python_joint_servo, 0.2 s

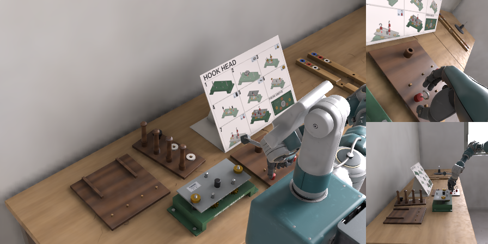R joints 94 74 -129 128 -141 88 -43, 377 -355 54, 0 0 -100, 34 -94 0, 40, tips 15 19 124, 23 74 125, 7 74 125, -10 40 66, -22 39 59. Torso joints 714. Base. Camera -320 701 1300, 56 -51 -65, -66 -75 2
arm.servo_j([1.634, 1.297, -2.257, 2.234, -2.462, 1.531, -0.752])
arm.gripper.move(0.040)
arm.move_thumb(0.015, 0.019, 0.124)
arm.move_index(0.023, 0.074, 0.125)
arm.move_middle(0.007, 0.074, 0.125)
arm.move_ring(-0.010, 0.040, 0.066)
arm.move_little(-0.022, 0.039, 0.059)
torso.move(0.714)
base.move(0.000, 0.000, 0.000)

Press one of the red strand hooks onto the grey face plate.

arm.servo_j([1.534, 1.283, -2.202, 2.205, -2.498, 1.514, -0.733])
arm.gripper.move(0.034)
arm.move_thumb(0.015, 0.022, 0.124)
arm.move_index(0.023, 0.070, 0.125)
arm.move_middle(0.007, 0.069, 0.125)
arm.move_ring(-0.010, 0.040, 0.065)
arm.move_little(-0.021, 0.038, 0.059)
torso.move(0.716)
